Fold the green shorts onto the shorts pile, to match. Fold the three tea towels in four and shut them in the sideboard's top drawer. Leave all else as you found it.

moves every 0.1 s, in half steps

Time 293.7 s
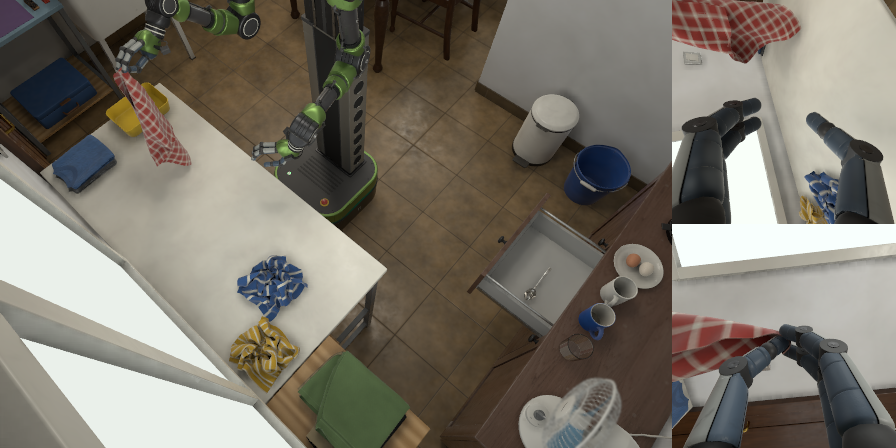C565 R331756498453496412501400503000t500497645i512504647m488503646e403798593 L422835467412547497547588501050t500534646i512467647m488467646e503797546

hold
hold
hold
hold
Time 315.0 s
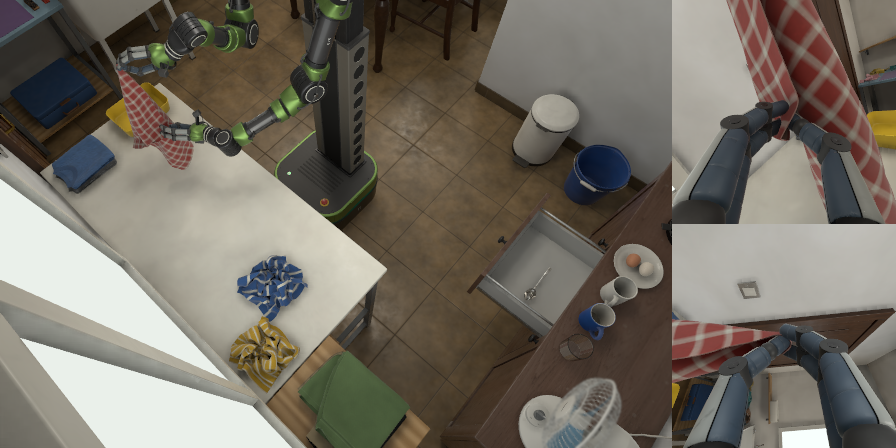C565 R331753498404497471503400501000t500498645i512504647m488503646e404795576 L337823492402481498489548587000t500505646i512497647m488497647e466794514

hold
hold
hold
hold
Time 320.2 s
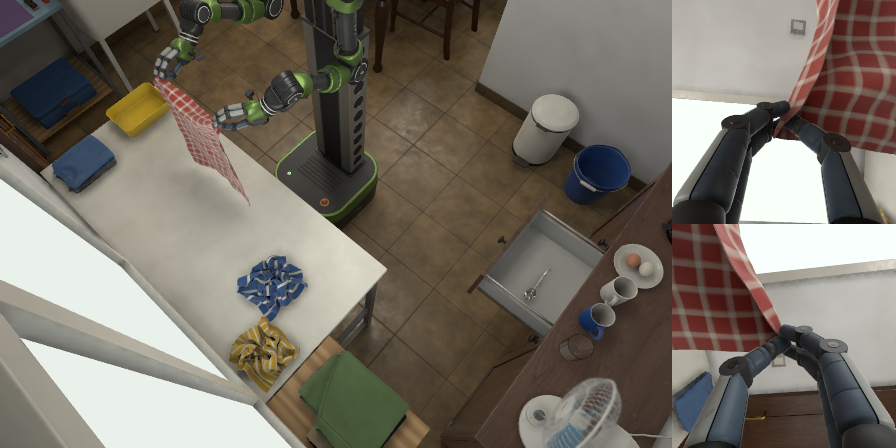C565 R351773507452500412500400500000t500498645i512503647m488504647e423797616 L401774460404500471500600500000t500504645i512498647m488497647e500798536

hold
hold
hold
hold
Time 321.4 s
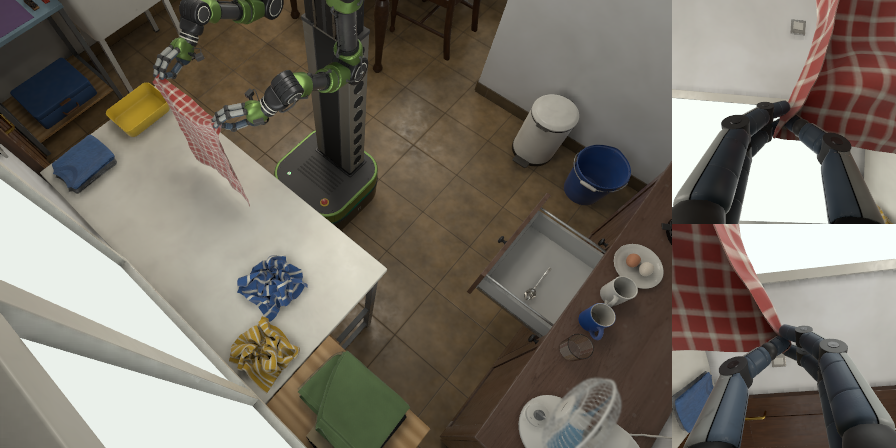C565 R351773507452500412500400500000t500498645i512503647m488504647e423797616 L401774460404500471500600500000t500504645i512498647m488497647e500798536

hold
hold
hold
hold
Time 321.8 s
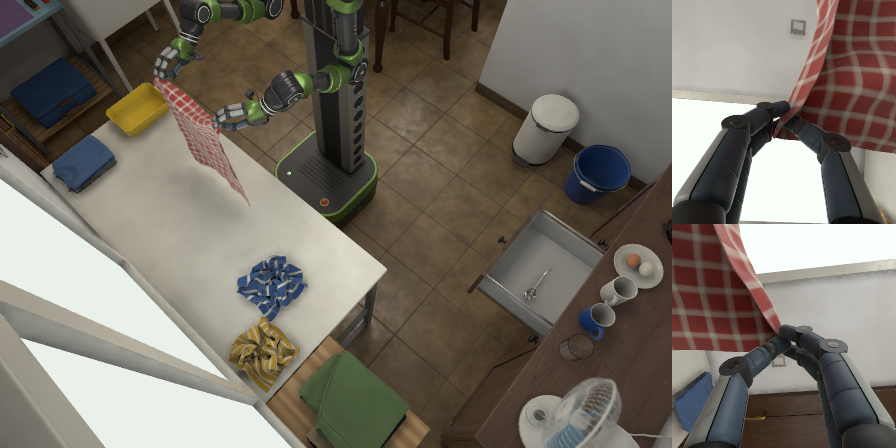C565 R351773507452500412500400500000t500498645i512503647m488504647e423797616 L401774460404500471500600500000t500504645i512498647m488497647e500798536

hold
hold
hold
hold
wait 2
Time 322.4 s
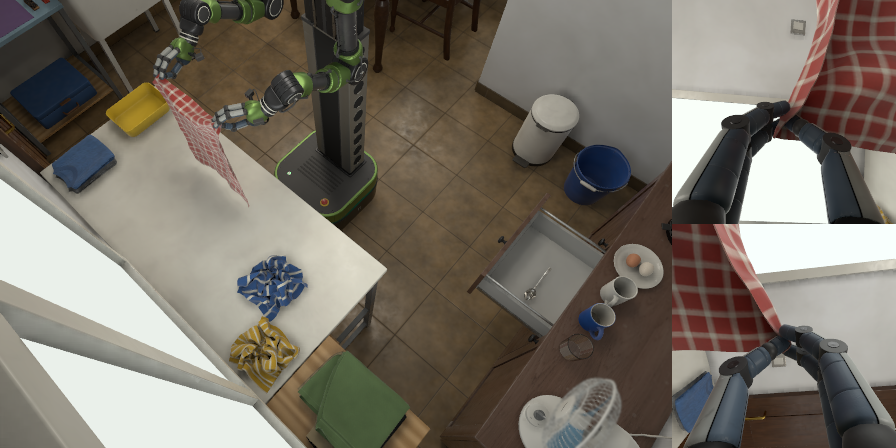C565 R351773507452500412500400500000t500498645i512503647m488504647e423797616 L401774460404500471500600500000t500504645i512498647m488497647e500798536

B494500500
B482500500
L506496506 B467500501
B455499501
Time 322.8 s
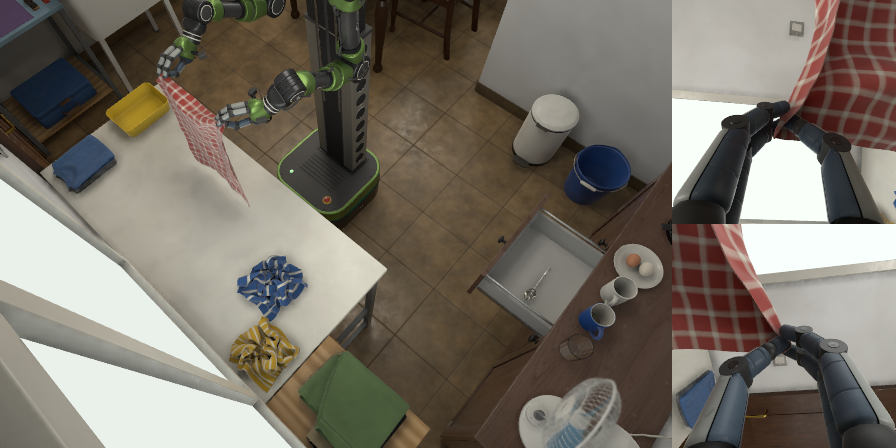C565 R354774511453500412499400500000t500498645i512503647m488504647e428797622 L405774463404501471501600500000t500504645i512498647m488497647e505798542

B446499501
B440499501
B439499501
B443499501
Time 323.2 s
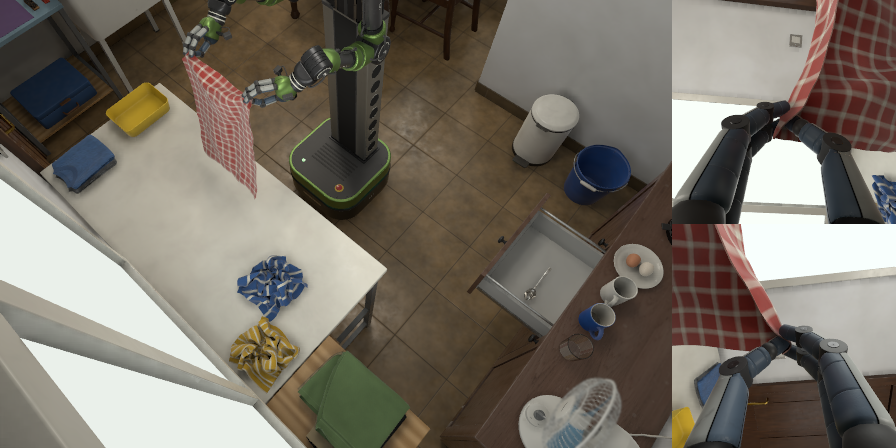C565 R373773532453499412500400501000t500498645i512503647m488504647e445797641 L424773485404500471500600500000t500504645i512498647m488497647e522798560

B451500501
B462500501
B475500501
B489500501
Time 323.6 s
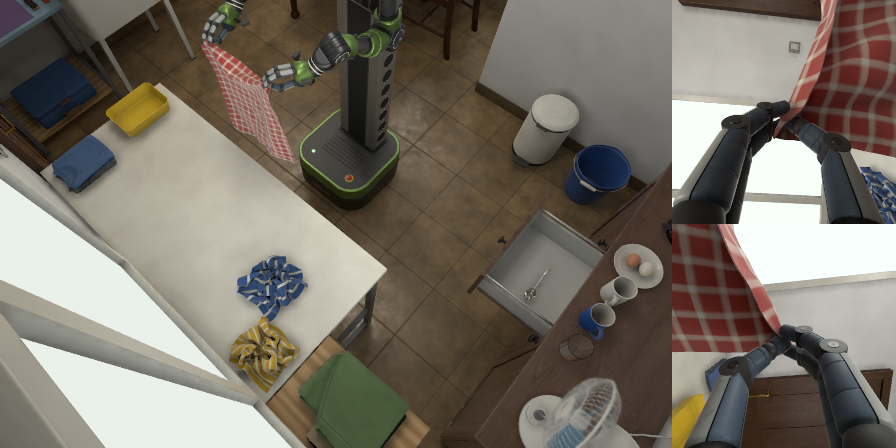C565 R385773544453499412500400501000t500498645i512503647m488504647e456797653 L436773497405500470500600500000t500504645i512498647m488497647e533798573

hold
hold
R496502495
hold
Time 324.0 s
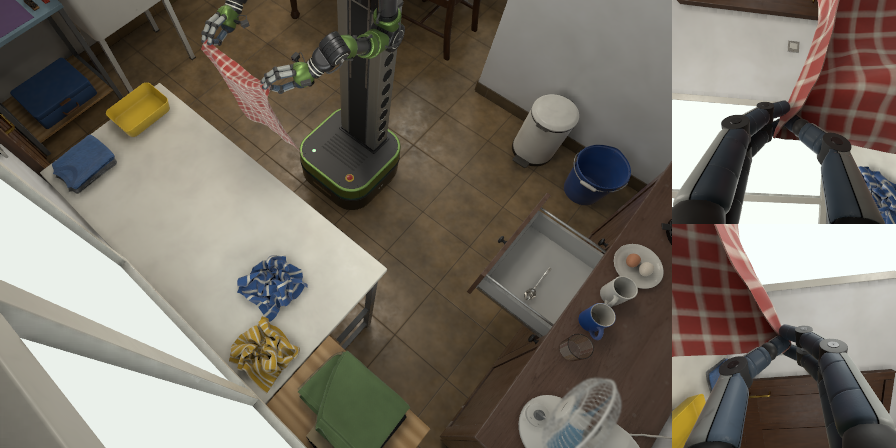C565 R384774542453500412500400500000t500498645i512503647m488504647e456797653 L435774495405501470501600500000t500504645i512498647m488497647e534798573

hold
hold
hold
hold
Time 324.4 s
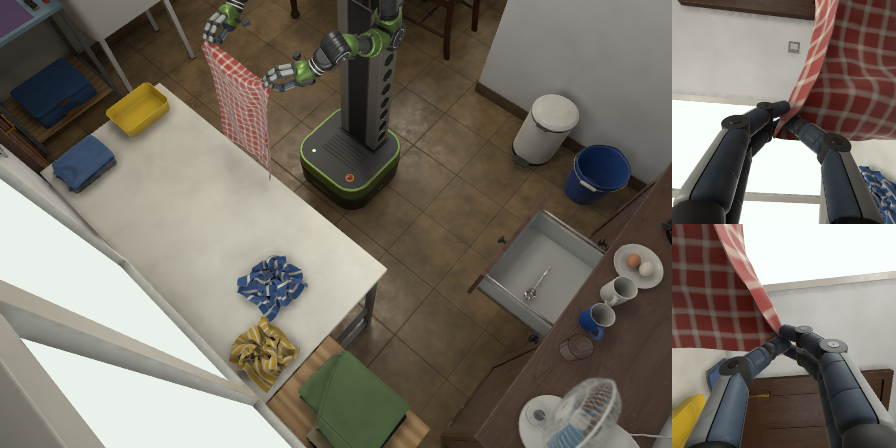C565 R385773544453500412500400501000t500498645i512503647m488504647e456797653 L436773497405500470500600500000t500504645i512498647m488497647e534798573

hold
hold
hold
hold
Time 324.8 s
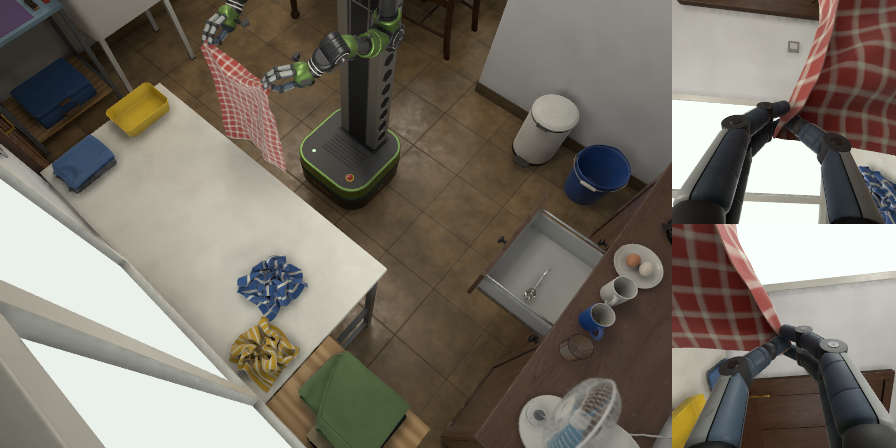C565 R384773543453500412500400500000t500498645i512503647m488504647e456797653 L436774496405500470500600500000t500504645i512498647m488497647e534798573

hold
hold
hold
R501510503504500498500 L502512501502500497500
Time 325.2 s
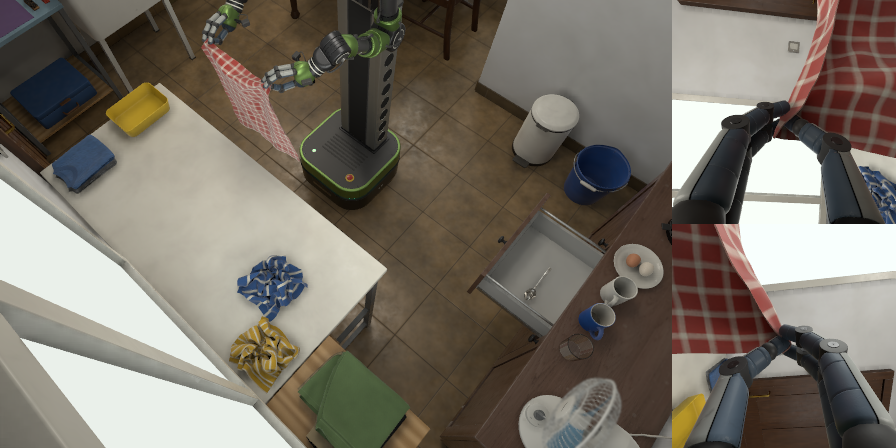C565 R385773543453500412500400500000t500498645i512503647m488504647e456797653 L436773496405500470500600500000t500504645i512498647m488497647e534798573

R502524504507500495500 L502528504502500492500
R504542505513500494500 L504548505504498484500
R507558508519500490500 L503564506505498480500
R507572508523500488500 L503578506508498474500
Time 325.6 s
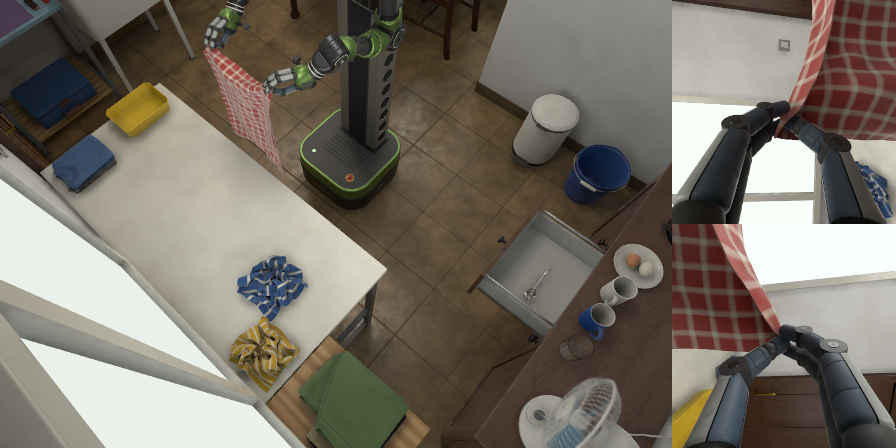C565 R385779544453507412496400494000t500498645i512503647m488504647e456797653 L436780497405508470507600502000t500504645i512498647m488497647e535798574

R505580507527500485500 L503590506509498473500
R504588505529500486500 L504594505510498471500
R502590504530500485500 L502598504511498469500
R502592504530500485500 L501596503509498468500
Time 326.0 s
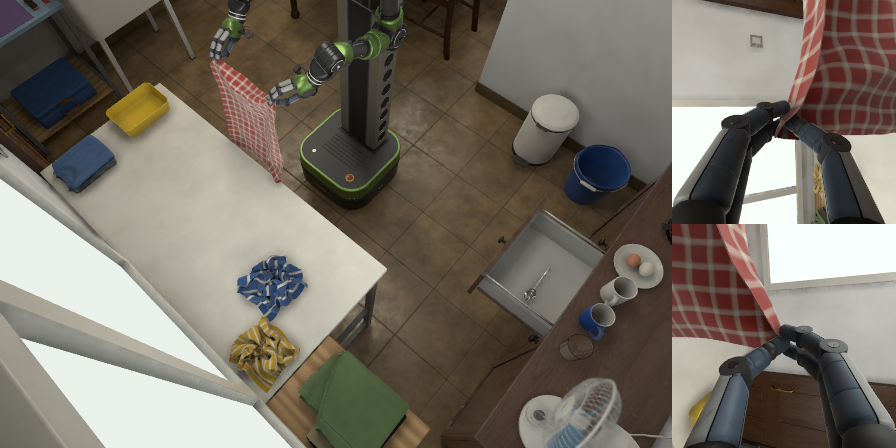C565 R386794545454524414489403478000t500498645i512503647m488504647e456797653 L436796497408525470523597508000t500504645i512498647m488497647e535798574

R502592504530500485500 L501596503509498468500
R502592501530500485500 L501596503509498468500
R502592501530500485500 L501596503511498469500
R501592498528500484500 L499596502511496469500
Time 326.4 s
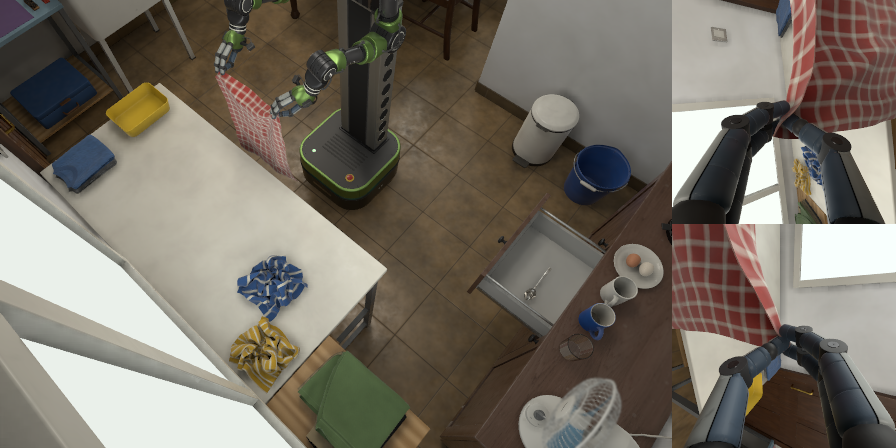C565 R386810545457542420480409463000t500498645i512503647m488504647e453798650 L436813497414542471540591514000t500504645i512498647m488497647e534798572

R498594496527500485500 L497596498511496469500
R496596495527500485500 L495596497511496469500
R492596493529500486500 L496596495511496469500
R491596492530500485500 L494596494510496471500
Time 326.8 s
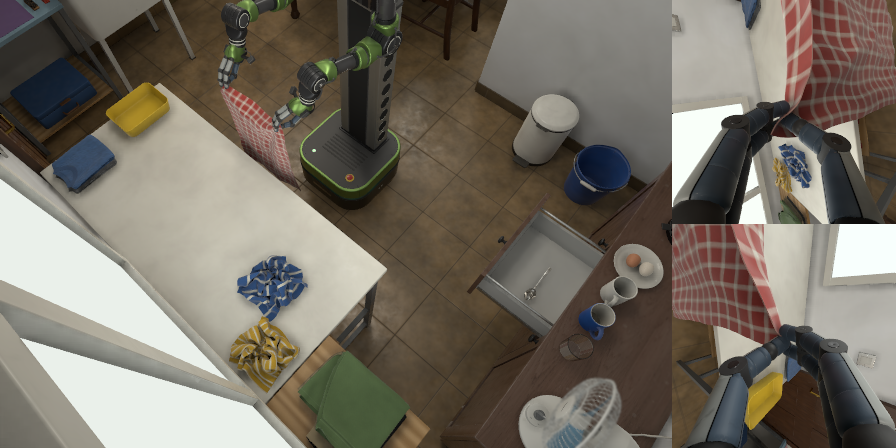C565 R385827544462558428473418449000t500498644i512504647m488504647e450799644 L436830497424558472555581520000t500504645i512498647m488497647e530799567

R490594490530500485500 L494594494510496471500
R490592490527500485500 L492590493511496472500
R492584491524500486500 L492580493510498474500
R493568492519500490500 L494566494507498479500
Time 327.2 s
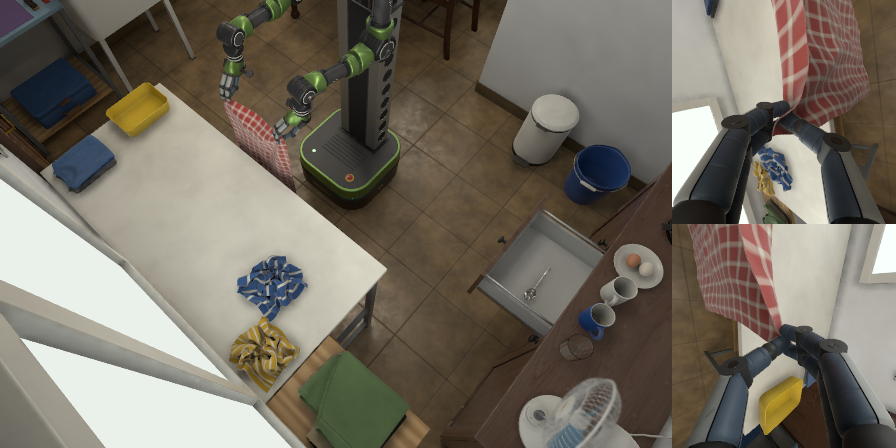C565 R383843542467571438466430437000t500498644i512504647m488504647e444799637 L434846495435571475566570526000t500504644i512497647m488497647e524799562

R495550493514500492500t500524485 L495548497504498484500
R498530496509500496500 L498528499503498490500
hold
L502502501
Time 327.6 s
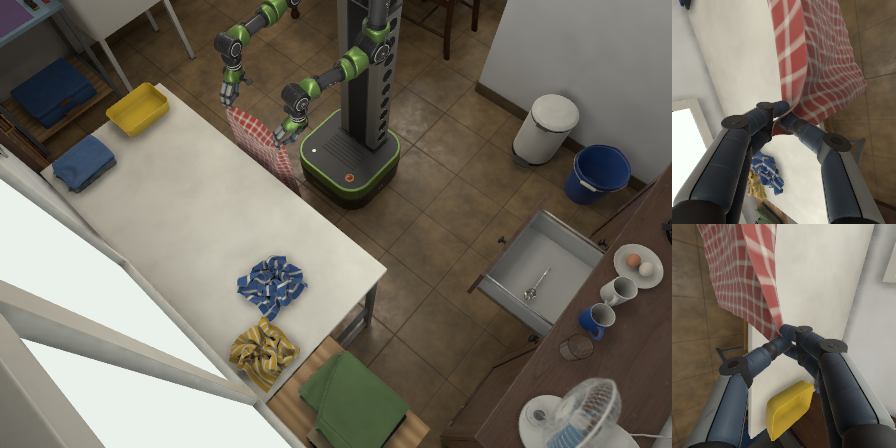C565 R382850541469576443464436432000t500498644i512504647m488504647e441798633 L434853495440577476571564529000t500504644i512497647m488497647e521798559

hold
hold
hold
hold
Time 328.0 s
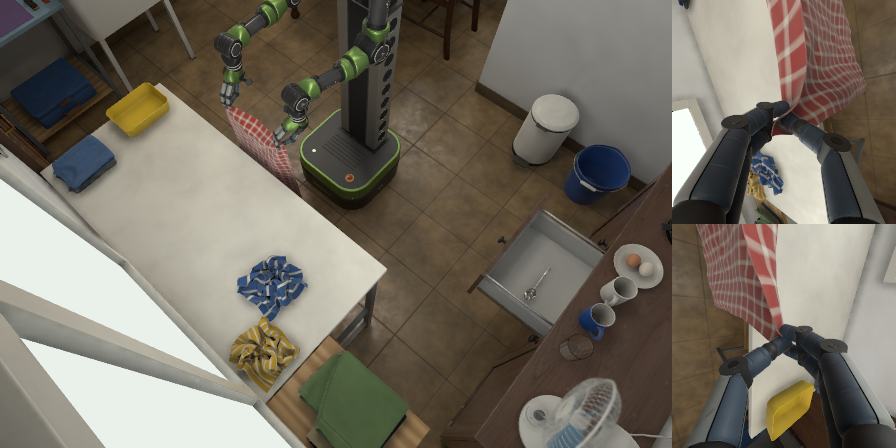C565 R382850541469577443464436432000t500498644i512504647m488504647e441798632 L434853495440577476571564529000t500504644i512497647m488497647e521798559

hold
hold
hold
hold
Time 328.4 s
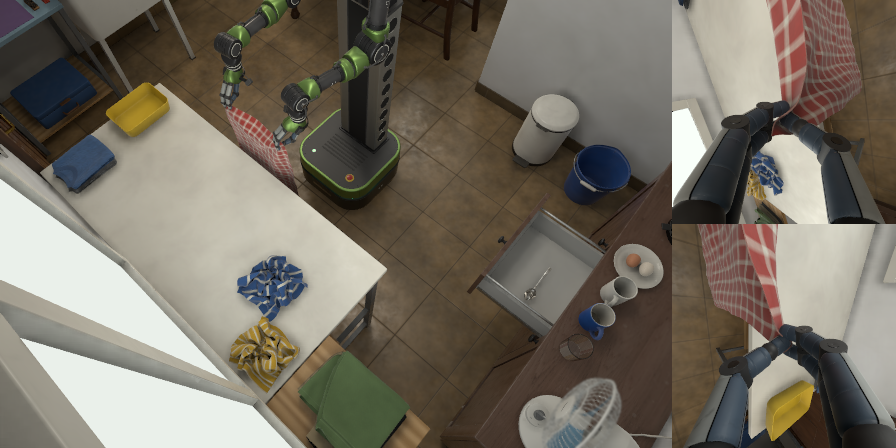C565 R382850541469577443464436432000t500498644i512504647m488504647e441798632 L434853495440577476571564529000t500504644i512497647m488497647e521798559

B505500500
B512500500
B521500499
B529500499
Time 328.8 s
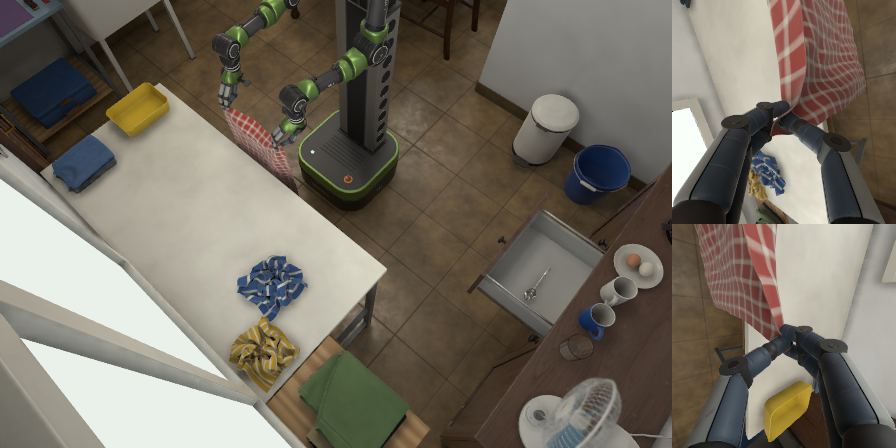C565 R380850538469576443464435433000t500498644i512504647m488504647e438798629 L431852492440576476571565529000t500504644i512497647m488497647e517798555

B537500499
B543500499
B548500498
B552499498
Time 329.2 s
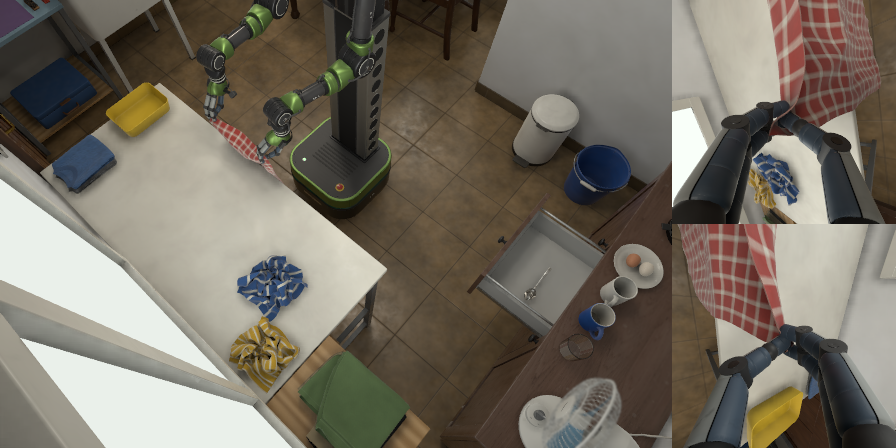C565 R367850525469577443464436433000t500498644i512504647m488504647e426798616 L418853478440577476571564528000t500504644i512497647m488497647e505798542

B554499499
B556500499
B557500498
B556500498
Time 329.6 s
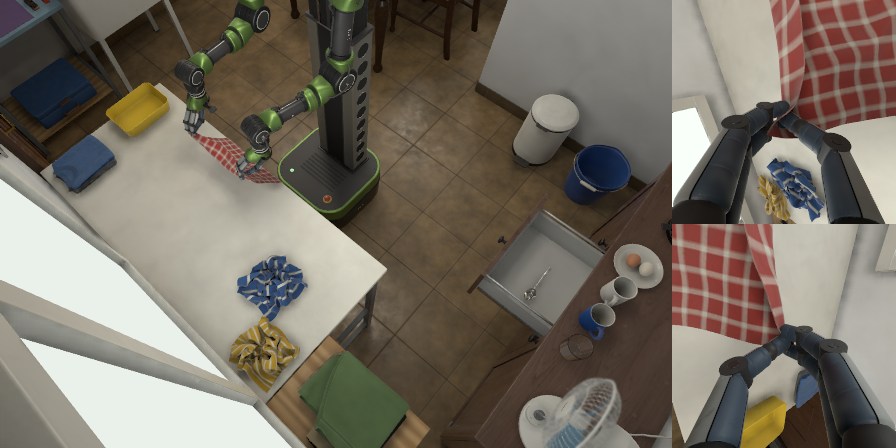C565 R350850508469577444464436433000t500498644i512504647m488504647e410798599 L401853461440577476571564528000t500504644i512497647m488497647e488798524

B554500499
B551500499
B547500498
B541500498
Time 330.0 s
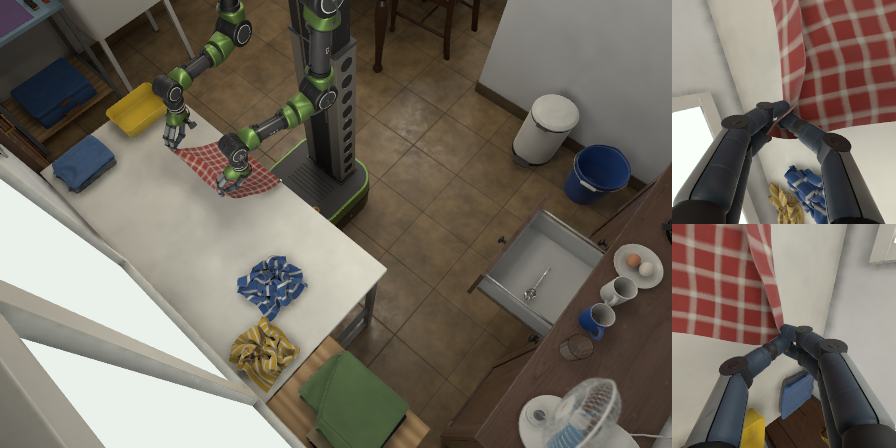C565 R334850492469577444463436433000t500498644i512504647m488504647e395798583 L385853445440577477572564528000t500504644i512497647m488497647e473798508

B534500499
B527499500
B519499500
B511500500
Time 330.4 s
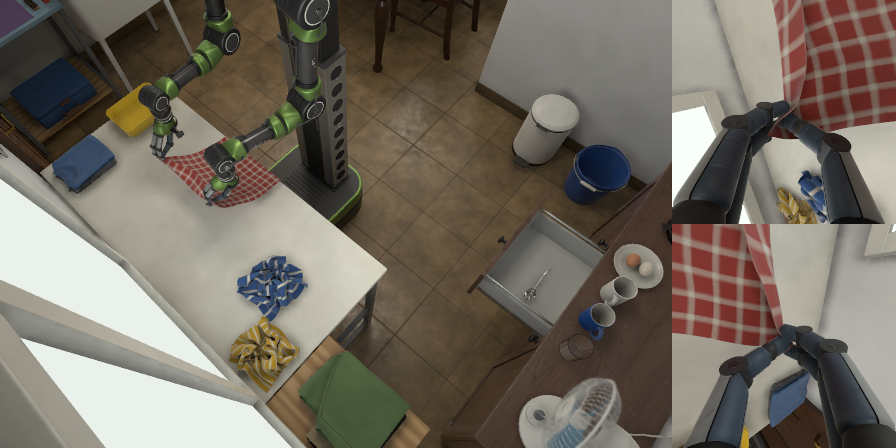C565 R325850483469577444463436433000t500498644i512504647m488504647e386798574 L376853436440577477572564528000t500504644i512497647m488497647e464798500

hold
hold
hold
hold
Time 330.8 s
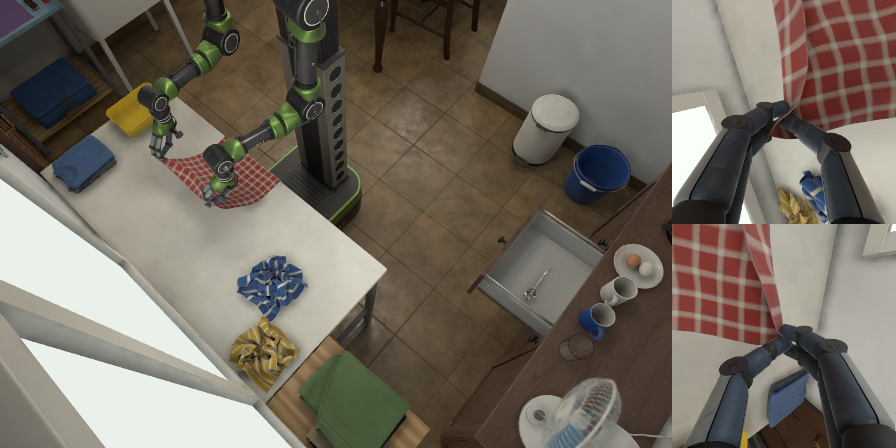C565 R325850483468576444463436433000t500498644i512504647m488504647e386798574 L376853436440577477571564528000t500504644i512497647m488497647e464798499

hold
hold
hold
hold
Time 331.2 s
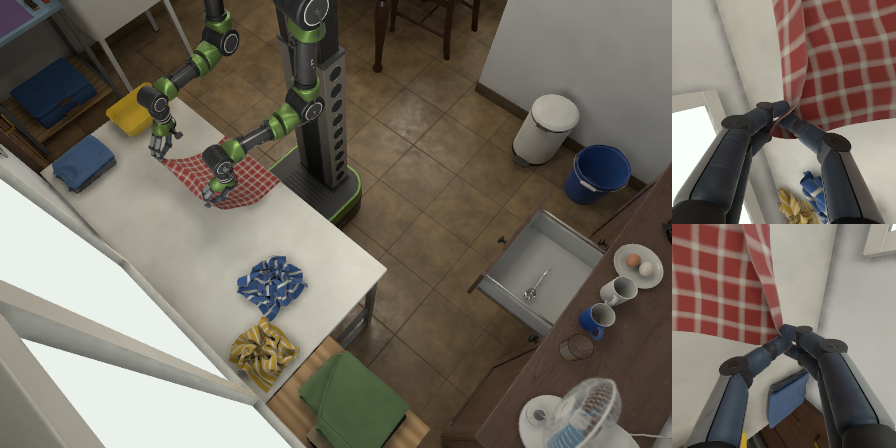C565 R324850483469577444463436433000t500498644i512504647m488504647e385798573 L375853435440577477572564528000t500504644i512497647m488497647e463798498

hold
hold
hold
hold
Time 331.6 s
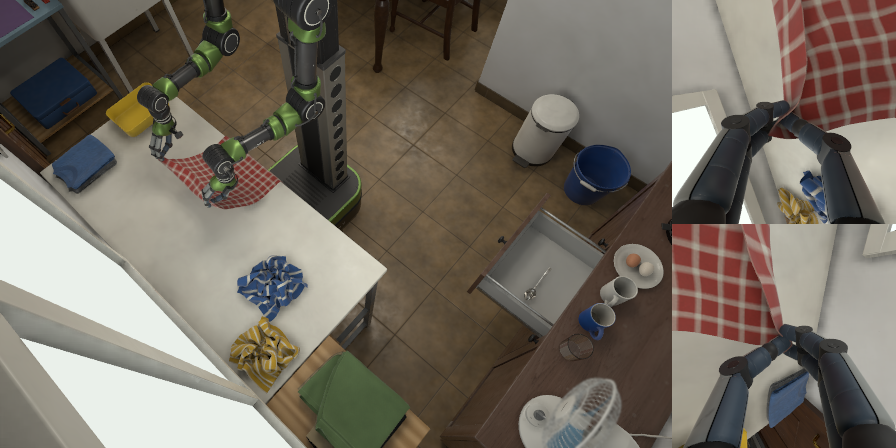C565 R325850483469577444463436433000t500498644i512504647m488504647e385798573 L376853436440577477571564528000t500504644i512497647m488497647e463798499

hold
hold
hold
L502498501
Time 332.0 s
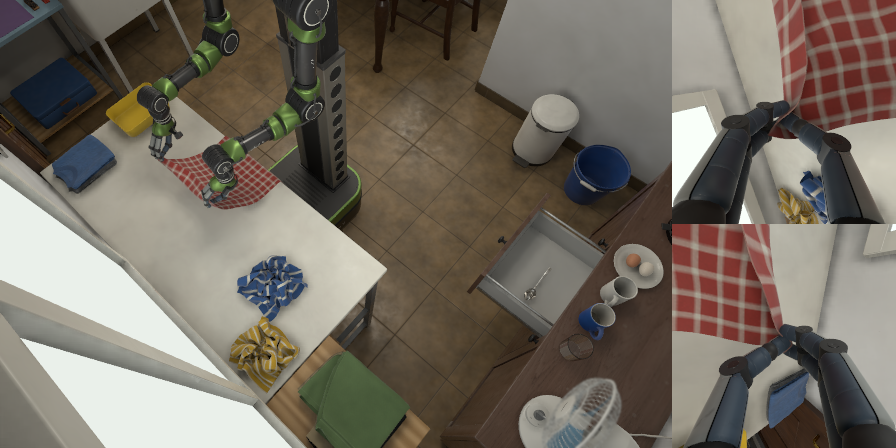C565 R325850483469577444463436433000t500498644i512504647m488504647e385798573 L375853436440577477572564528000t500504644i512497647m488497647e463798498

hold
hold
hold
hold
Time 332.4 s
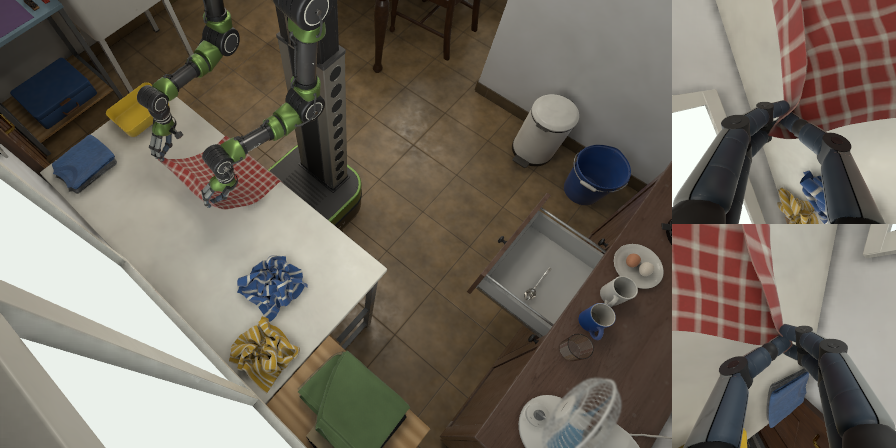C565 R325850483469577444463436433000t500498644i512504647m488504647e385798573 L375853436440577477571564528000t500504644i512497647m488497647e463798498

hold
hold
hold
hold
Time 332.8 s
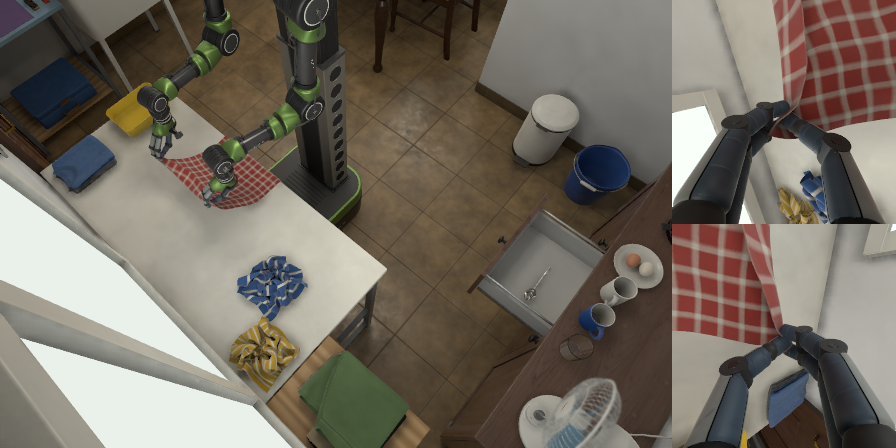C565 R325850483469577444463436433000t500498644i512504647m488504647e385798573 L375853435440577477571564528000t500504644i512497647m488497647e463798498

hold
hold
hold
hold
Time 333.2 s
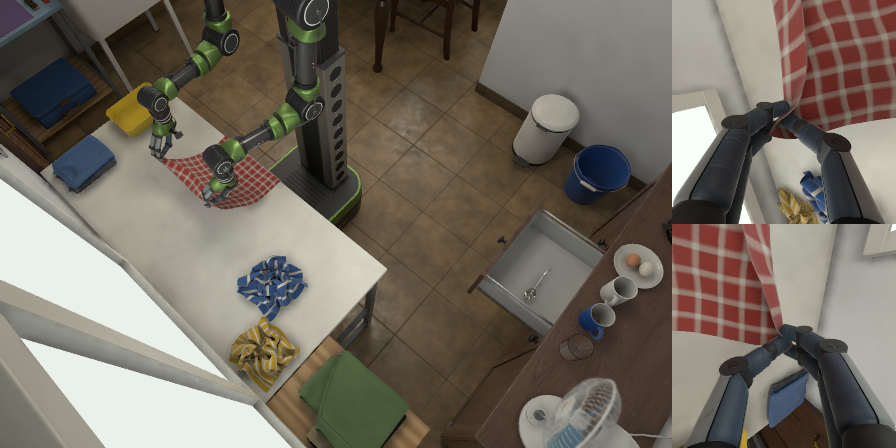C565 R325850483469577444463436433000t500498644i512504647m488504647e385798573 L375853435440577477571564528000t500504644i512497647m488497647e463798498

hold
R498502496 L498502499
R493508492 L494508494501500498500
R487516483503500499500 L489514487
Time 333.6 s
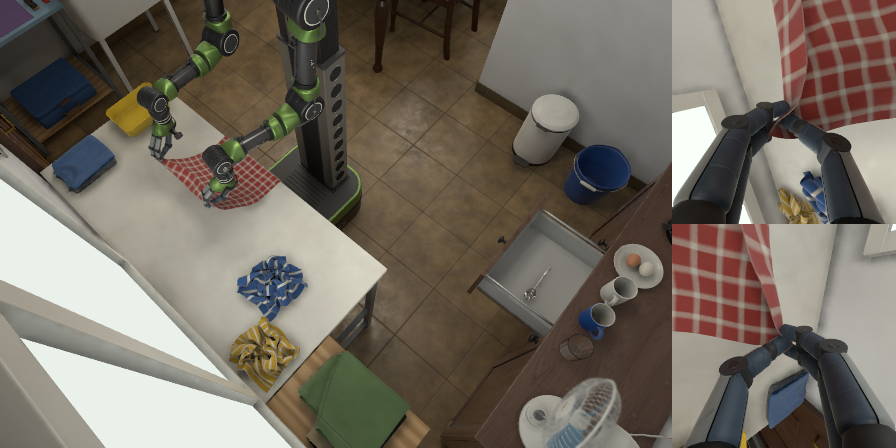C565 R324851482469576444463436433000t500498644i512504647m488504647e385798573 L375853435440577477572564528000t500504644i512497647m488497647e463798498

R482524478504500498500 L484520479502500497500
R476528473504498498500 L480526475500498496500
R473530471504498498500 L477528471500498496500
R472532468504498498500 L476530473501498494500
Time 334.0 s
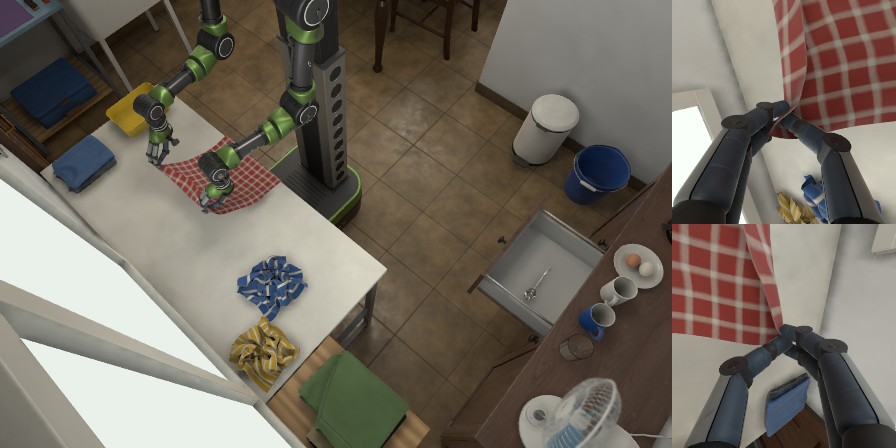C565 R321855478470578445463437431000t500499644i512504647m488504647e381797567 L372857431442578477573562529000t500504644i512497647m488497647e458797494

R472534468506500497500 L477530471
R472534468506500497500 L477530471503500495500
R472532468 L477530471
R474530469504500498500 L478528474501500494500
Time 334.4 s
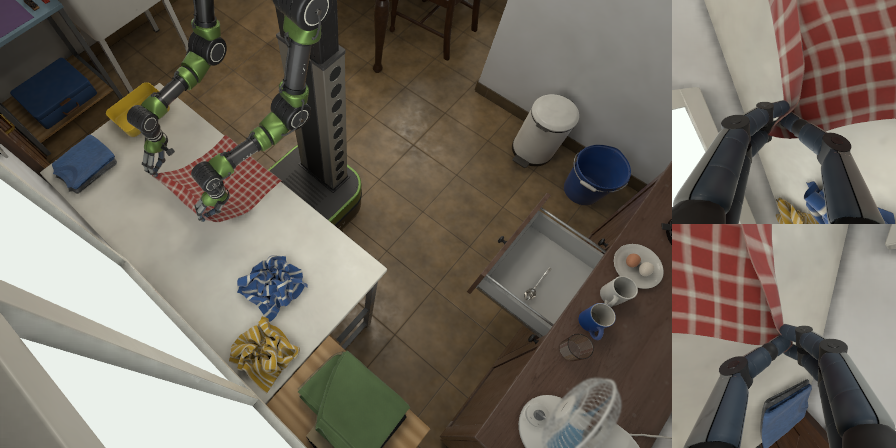C565 R316861472471580448462440429000t500499644i512504647m488504647e375795559 L368863426444580478575560530000t500503644i512497647m488497647e451795488

R476528473504498498500 L479526476
R482522478 L483520481500498496500
R487516486503500499500 L487516486
R493508492
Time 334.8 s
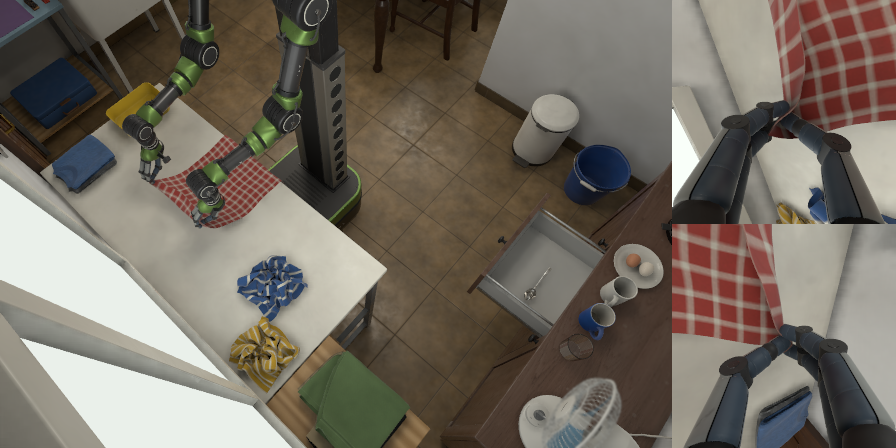C565 R312866468473581449462442428000t500499644i512504647m488504647e370793553 L364867422447582478576558531000t500503644i512497647m488497647e446793484

hold
hold
hold
hold
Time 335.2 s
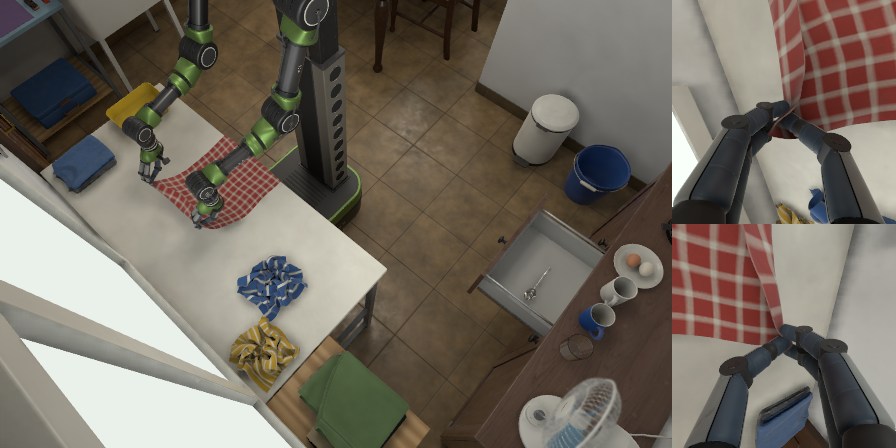C565 R312866467472582449461442428000t500499644i512504647m488504647e370792552 L364868422447582478576558531000t500503644i512497647m488497647e445793483

hold
hold
hold
L502498501
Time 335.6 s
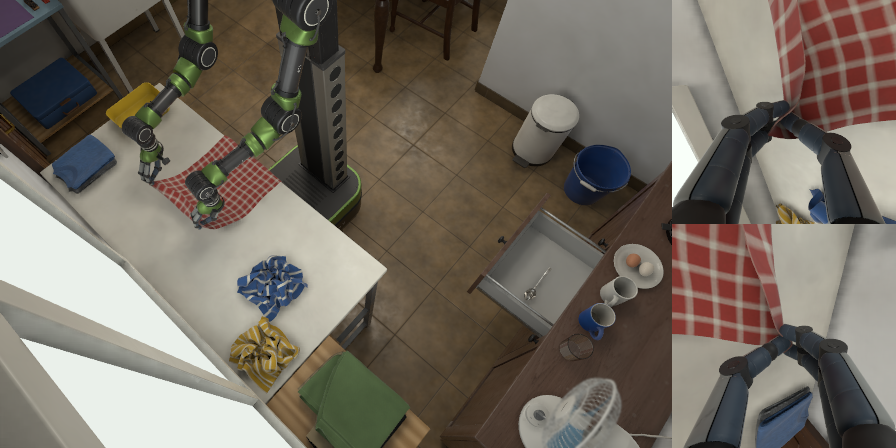C565 R312866467472582449461442428000t500499644i512504647m488504647e370792552 L364868422447582478576558531000t500503644i512497647m488497647e445793483

hold
hold
hold
hold
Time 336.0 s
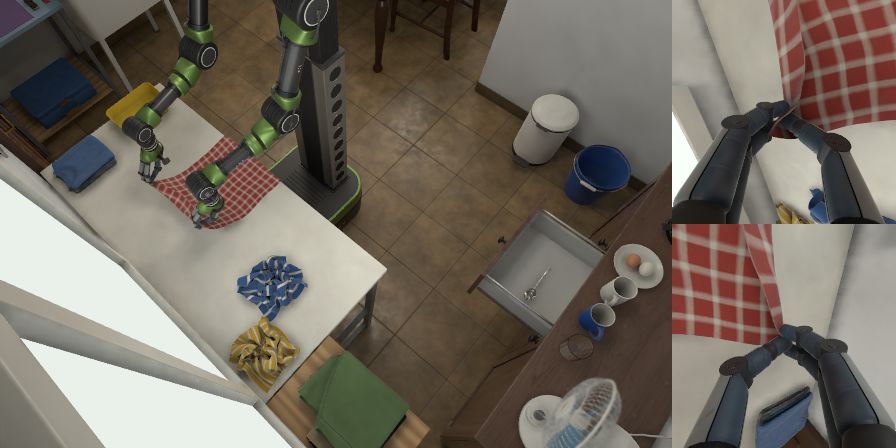C565 R312866467472582449461442428000t500499644i512504647m488504647e370792552 L364868422447582478576558531000t500503644i512497647m488497647e445793483

hold
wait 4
R496500495 L496500495
R490502490 L490502490
R482506483 L484504484
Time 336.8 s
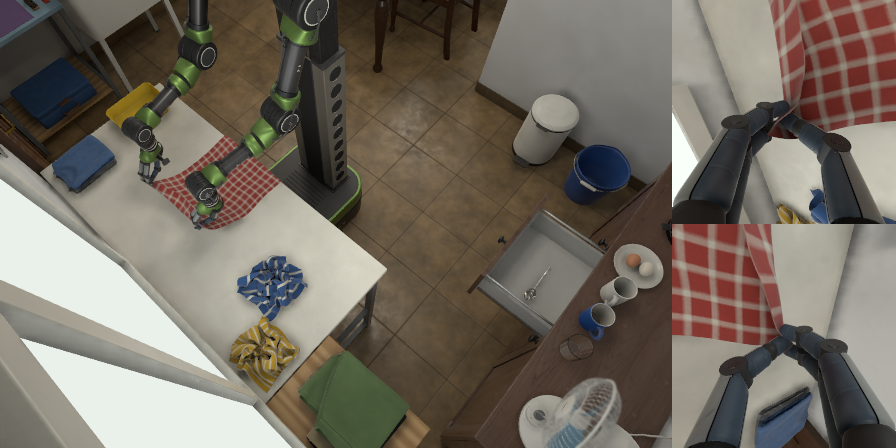C565 R311867466472582449461442428000t500499644i512504647m488504647e369792551 L363868421447582478576558531000t500503644i512497647m488497647e444792482

R480506479 L480506479
R478506478 L479506476
R481504480 L481504477
R488502489 L489502487
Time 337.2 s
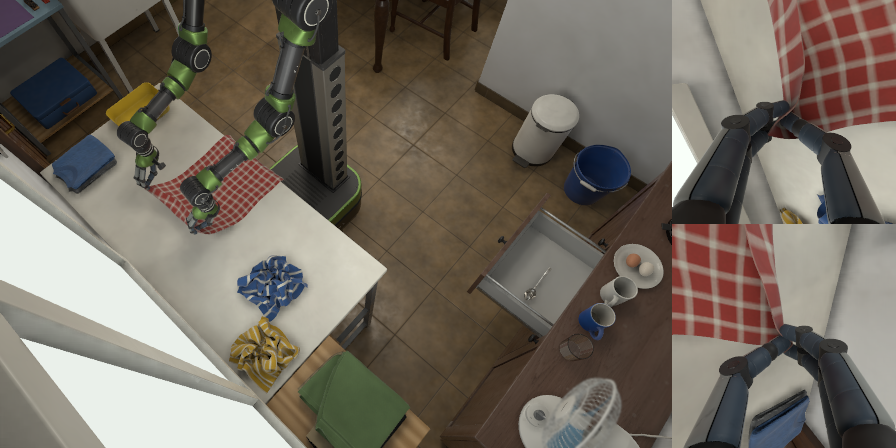C565 R307868463472582449461442428000t500499644i512504647m488504647e365789546 L360869417447582478576558531000t500503644i512497647m488497647e440790478

hold
R500498500
hold
hold
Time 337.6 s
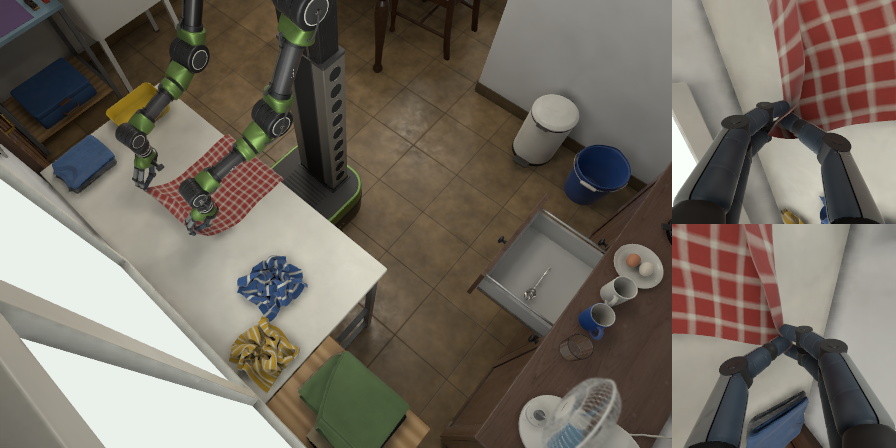C565 R307868462472582449461442428000t500499644i512504647m488504647e364788545 L359869416447582478576558531000t500503644i512497647m488497647e439789477

hold
L500498500
hold
R496502495 L494500494
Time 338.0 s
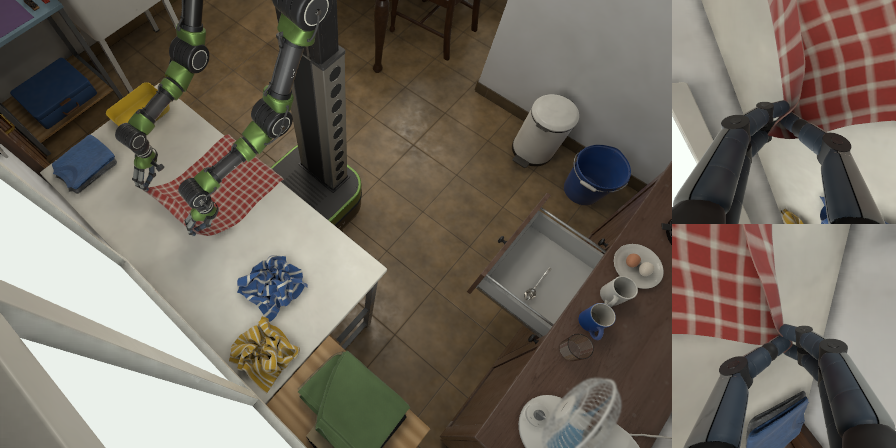C565 R306868462472582449461442428000t500499644i512504647m488504647e364788545 L359870416447582478576558531000t500503644i512497647m488497647e439789477

R488504489 L488504489
R483506481 L482506483
R481506480 L483508481
R487504486 L487506486
